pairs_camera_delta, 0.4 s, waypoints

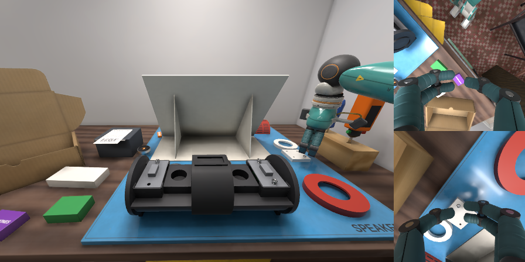R 355 65 428, 4 91 42, -73 32 -61, 14, tips 0 -16 130, 12 15 131, -12 15 130. L -286 36 114, 0 92 40, -66 30 -69, 15, tips 0 17 129, 12 -15 131, -12 -15 131. Base. Head -9 23. Camera 1074, 0 -92 -39

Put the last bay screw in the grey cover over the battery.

R: position x=-5 y=-4 z=+10 rotation rx=-2.0 ry=+18.8 rz=+11.5 grip=+1 thumb thumb_x=+0 thumb_y=+0 thumb_z=+0 index index_x=+0 index_y=-1 index_z=+0 middle middle_x=+0 middle_y=+0 middle_z=+0 | L: position x=+0 y=+0 z=+0 grip=+1 thumb thumb_x=+0 thumb_y=+0 thumb_z=+0 index index_x=+0 index_y=+0 index_z=+0 middle middle_x=+0 middle_y=+0 middle_z=+0 | base forward=+0 left=+0 turn_left=+0.0
